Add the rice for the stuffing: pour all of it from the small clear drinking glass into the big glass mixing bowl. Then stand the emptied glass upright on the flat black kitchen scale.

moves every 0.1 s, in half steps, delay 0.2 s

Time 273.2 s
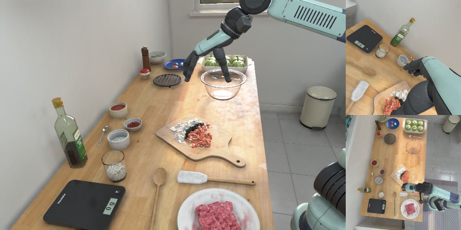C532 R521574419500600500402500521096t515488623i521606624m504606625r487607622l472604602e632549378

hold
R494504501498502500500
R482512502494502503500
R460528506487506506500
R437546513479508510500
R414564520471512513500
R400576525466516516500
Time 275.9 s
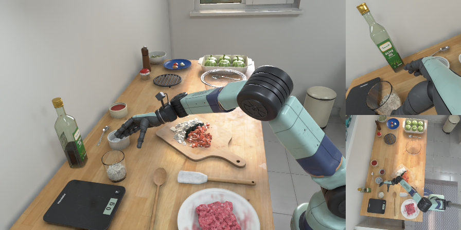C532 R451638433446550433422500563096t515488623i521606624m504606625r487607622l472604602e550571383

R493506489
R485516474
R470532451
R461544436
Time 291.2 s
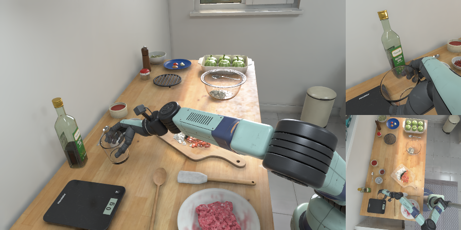C532 R440629408433563461444491582066t516507624i521587625m504589625r488588622l473582609e551577336

R411536403485488508500e465544490
R418538419492490503500
R429540440
R448536464
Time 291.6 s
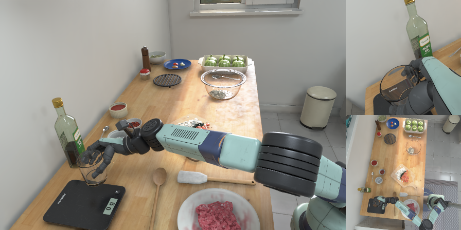C532 R423635388433554448437497578066t516507624i521587625m504589625r488588622l473582609e546584335

R464530482
R481518494
hold
R498500502500500502500
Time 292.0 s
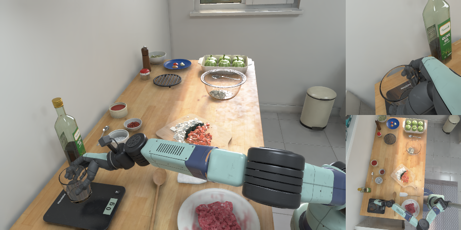C532 R416640384434554447436498577066t516507624i521587625m504589625r488588622l473582609e541589335

hold
hold
hold
hold
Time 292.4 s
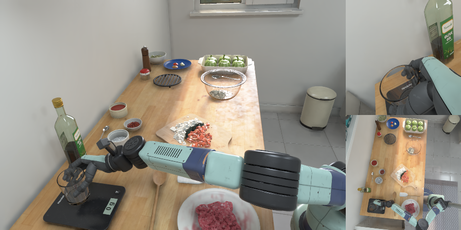C532 R415641384434553447436497577066t516507624i521587625m504589625r488588622l473582609e541590335

R502506500
R502514500498500500500
R502526500
R500530500
R500528500
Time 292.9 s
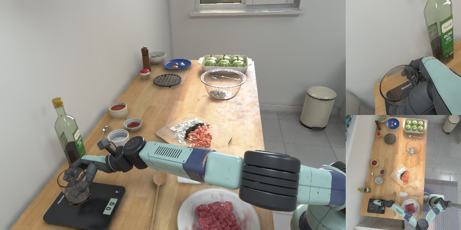C532 R415642384434553447436497577066t516507624i521587625m504589625r488588622l473582609e541590335

R500522500
R500516500
hold
R500504500
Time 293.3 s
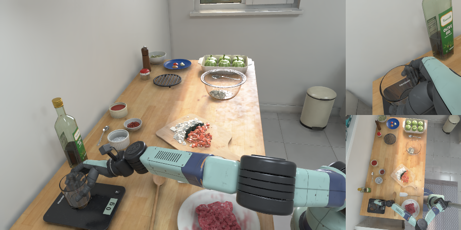C532 R415647384434552447436498577066t516507624i521587625m504589625r488588622l473582609e539592334

hold
hold
R502500500t501521499i500489500m500493500r500498500
Rt499500500i500499500m500499500r500500501
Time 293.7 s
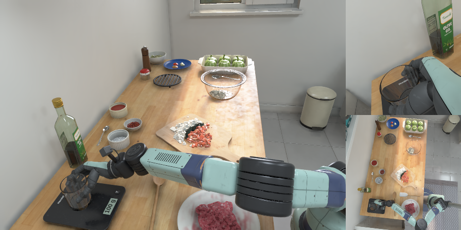C532 R415647384434552447436498577066t517507624i521587625m504589625r488588622l473582609e539593334

R502500502t500498500i500502500m500502500r500502500l500502500
R502498502t500497500i500504500m500504500r500504500l500503500
R504498504t500489500i500510500m500510500r500510499l500515497
R507496505t499481497i500514499m500516499r500516500l500520493
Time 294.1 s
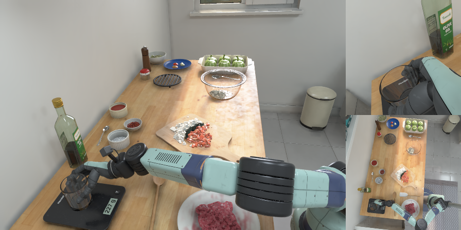C532 R416647384434552447436498577071t517504624i521589625m504591625r488589622l472584609e539593334

R511490509t499486498i500510500m500512500
R520482516t499494499i500505500r500507500
R531470525i500503499m500501500e516476502
R544458533e523466505
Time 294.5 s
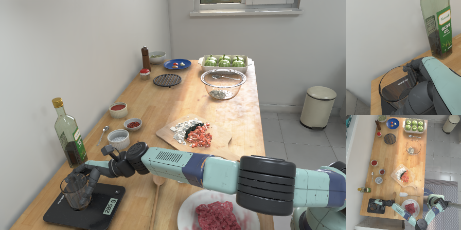C532 R417646385434552447436498577096t516487623i521604625m504606625r487605622l473602604e540591335

R561438541l499502499e535450508
R574424550e546436515
R582414549e554430516
R578418546e556434518
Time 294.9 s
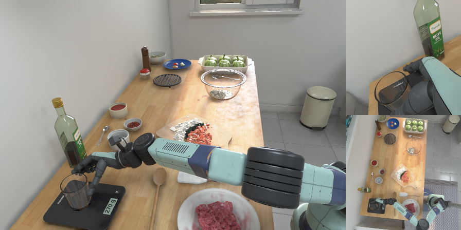C532 R425639390434552447436497577096t515487623i521602625m504606625r487606622l472603603e545584336

R562432533e546448513
R543452521
R523474509
hold
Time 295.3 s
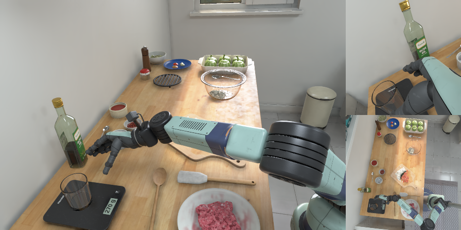C532 R437626397434552447436497577096t515487623i521602625m504606625r487606622l472604602e553575338

R502496502
hold
hold
hold
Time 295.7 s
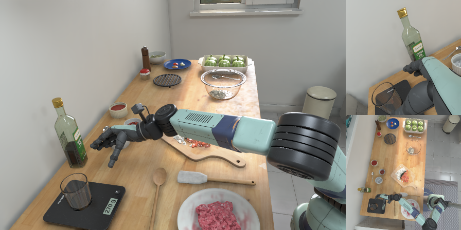C532 R439623398434553447436498577096t515487623i521602625m504606625r487606622l472604602e554573338

hold
hold
hold
hold
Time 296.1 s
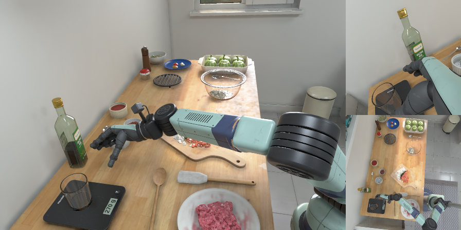C532 R439623398434553447436498577096t515487623i521602625m504606625r487606622l472604602e554573339

hold
hold
hold
hold
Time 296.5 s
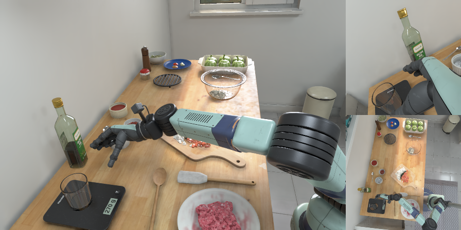C532 R439623398434553447436498577096t515487623i521602625m504606625r487606622l472604602e554573338

done
